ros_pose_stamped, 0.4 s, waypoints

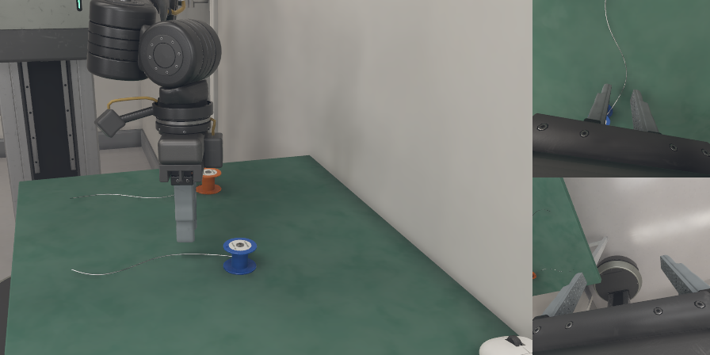R 605 -188 1033, 0 0 -100, 0 -100 0, 110. L 727 156 802, 9 -1 -100, -96 28 -8, 30. Camera 1390 23 1138, -87 31 -37, 32 95 3
right_pose: {position: {x: 0.6050, y: -0.1876, z: 1.0333}, orientation: {x: -1.000, y: 0.000, z: 0.000, w: 0.000}}
right_gripper: {position: 0.1100}
left_pose: {position: {x: 0.7269, y: 0.1560, z: 0.8016}, orientation: {x: -0.598, y: 0.800, z: -0.028, w: 0.032}}
left_gripper: {position: 0.0297}

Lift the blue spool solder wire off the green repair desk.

right_pose: {position: {x: 0.6048, y: -0.1877, z: 1.0336}, orientation: {x: -1.000, y: 0.000, z: 0.000, w: 0.000}}
left_pose: {position: {x: 0.7243, y: 0.1548, z: 0.7856}, orientation: {x: -0.599, y: 0.801, z: -0.002, w: 0.000}}
